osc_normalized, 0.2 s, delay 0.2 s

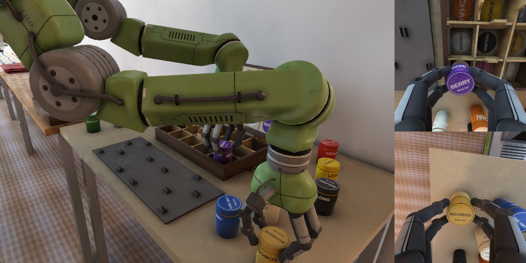R 316 -462 840, 0 0 -100, -12 99 0, 39, tips 19 -27 146, 18 28 147, -18 28 146, -18 -29 146. L 483 -175 854, 0 0 -100, 100 -2 0, 32, tips 19 24 146, 18 -24 146, -18 -24 146, -18 25 146. Base. Camera -14 -642 1189, 60 70 -39, 76 -65 1

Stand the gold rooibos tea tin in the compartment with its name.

[0.000, -0.001, 0.003, 0.000, 0.000, 0.000, 0.42, 0.000, -0.002, -0.001, 0.000, 0.001, -0.002, 0.000, 0.005, -0.004, 0.000, 0.007, 0.000, 0.004, 0.003, -0.014, 0.003, 0.005, 0.000, 0.71, 0.004, 0.061, 0.018, -0.006, -0.082, 0.028, -0.006, -0.085, 0.025, -0.006, 0.081, 0.025, 0.000, 0.000, 0.000]
